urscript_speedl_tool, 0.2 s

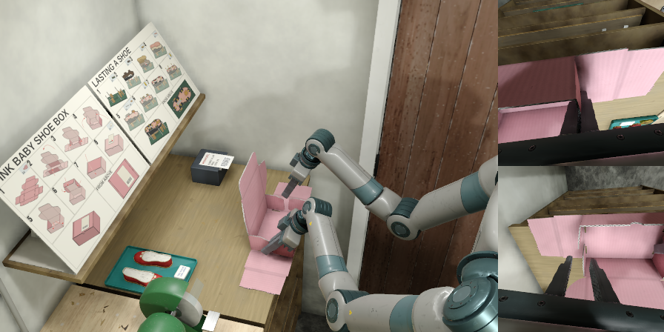R 91 1169 1315, -34 91 23, -47 4 -88, 36. L 9 1259 1132, -57 80 17, -27 1 -96, 3. Base. Camera 2159, -2 63 78, 100 4 0

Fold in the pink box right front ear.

speedl(in_tool([0.005, 0.004, 0.063, -0.12, -0.04, -0.14]), a=5) # right
rq_move(183) # right
speedl(in_tool([0.000, 0.000, 0.000, 0.00, 0.00, 0.00]), a=5) # left
rq_move(255) # left
set_base([0.000, 0.000, 0.00])
